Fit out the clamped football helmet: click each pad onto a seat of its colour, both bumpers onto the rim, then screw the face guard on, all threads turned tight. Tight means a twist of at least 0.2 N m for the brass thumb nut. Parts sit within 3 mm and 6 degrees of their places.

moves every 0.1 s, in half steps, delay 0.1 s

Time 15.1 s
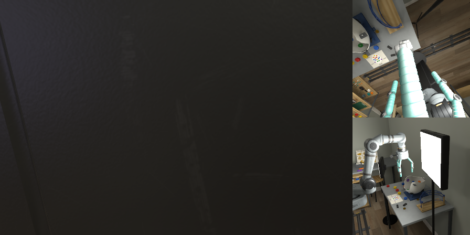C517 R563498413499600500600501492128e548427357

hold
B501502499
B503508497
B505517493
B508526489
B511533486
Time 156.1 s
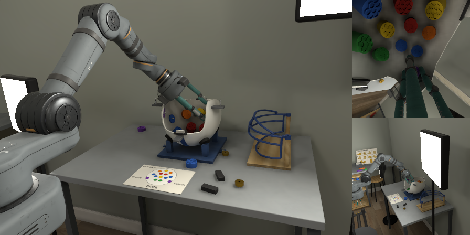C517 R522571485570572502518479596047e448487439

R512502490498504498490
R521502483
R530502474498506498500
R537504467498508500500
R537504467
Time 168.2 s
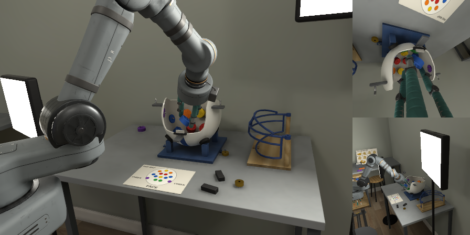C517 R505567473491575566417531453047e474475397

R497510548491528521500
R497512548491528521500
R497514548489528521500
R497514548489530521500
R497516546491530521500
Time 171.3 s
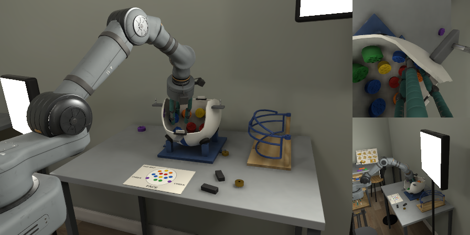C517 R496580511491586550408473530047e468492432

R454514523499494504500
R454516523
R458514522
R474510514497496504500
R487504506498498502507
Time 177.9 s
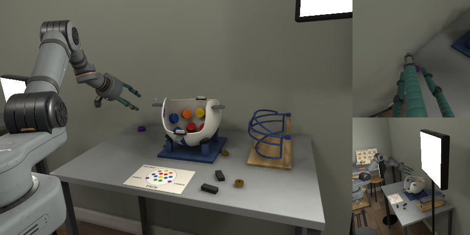C517 R445571553545556569588483456061e414496454

R500578536492482472500
R505572533492484476500
R508556526495488481500
R509538518498492488500
R507520509499496494500
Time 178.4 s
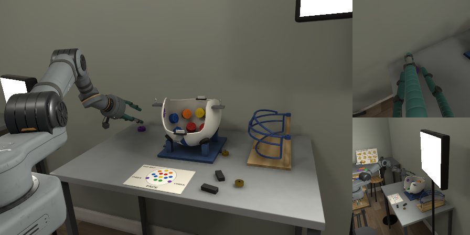C517 R445591562547551572587459472061e413516464

hold
hold
R500498500
R502502502
R505514509
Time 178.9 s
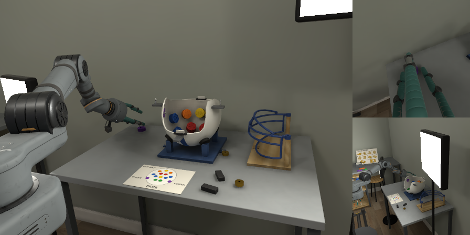C517 R446594563547550573586457473061e413519465

R508526513
R510532516
R508528515
R506522511
R505516507
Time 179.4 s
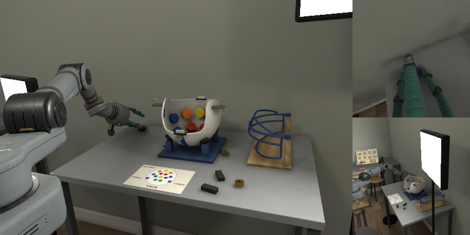C517 R447599566547550572586457473061e414527467

R503508505
R502504502500500500481
R500502502
hold
R502502500
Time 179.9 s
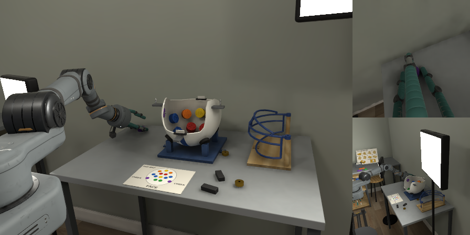C517 R448603568547550572586457473057e414530467

hold
hold
hold
hold
hold
R497484495500500502500
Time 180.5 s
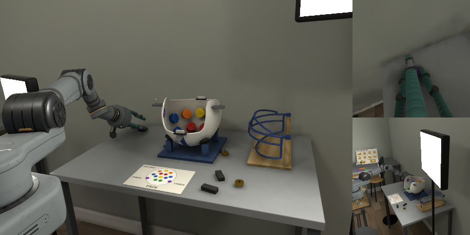C517 R449603568547550572586457473047e414531467

R496466487497500504500
R501446478492504511500
R508436475489510517500
R512440476489510519500
R514452478491506517500
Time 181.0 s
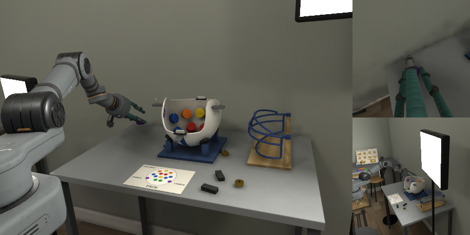C517 R449591564545558568589464472047e415517465

R519458479492506513500
R521458479494506513500
R519460479494506515500
R526462478496506516500
R526462478496506516500
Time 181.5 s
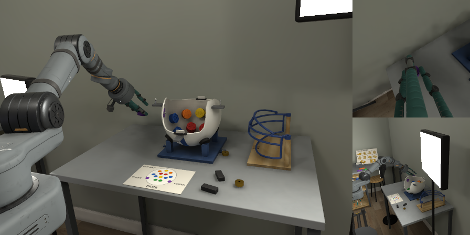C517 R454579558540568562592475469047e419504459

R528462474496506516500
R538452465497506522500
R552442451497508530500
R561440445497508534500
R563442445499508534500
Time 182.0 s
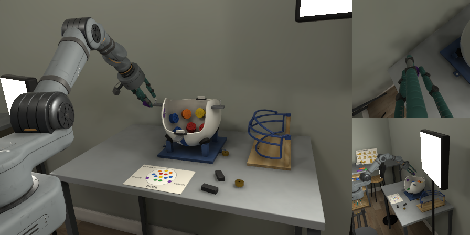C517 R463567549531575558593490463047e431494451

R563446447499508534500
R565450445499508534500
R567454444500508536500
R567460444500508536500
R565470443498510536500
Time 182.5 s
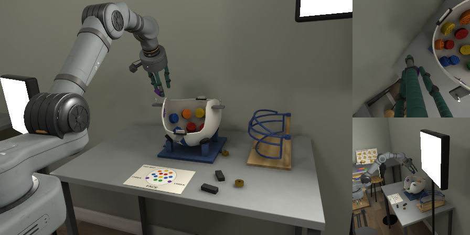C517 R482551532507582557587523456047e451487437

R563482443496510536500
R557496444496510536500
R552510441496510536500
R540528439494510536500
R530540440494510536500
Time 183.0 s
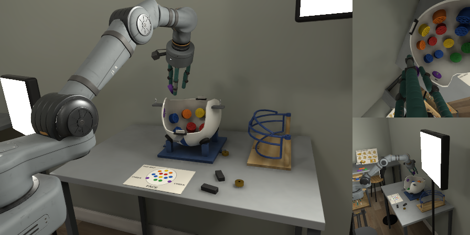C517 R497549516485582555570549448047e470492430

R515552446494510536500
R504558450493508533500
R493562454491508533500
R484562459491508533500
R481550469491508529500
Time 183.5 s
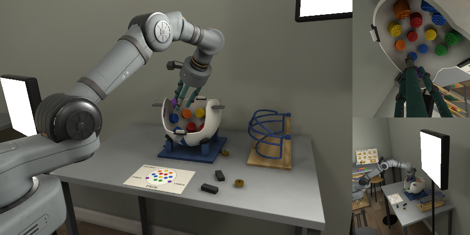C517 R498564503463576553546565439047e483497423

R481538479492506525500
R486524488493504519500
R491512495496502514500
R494504497
hold
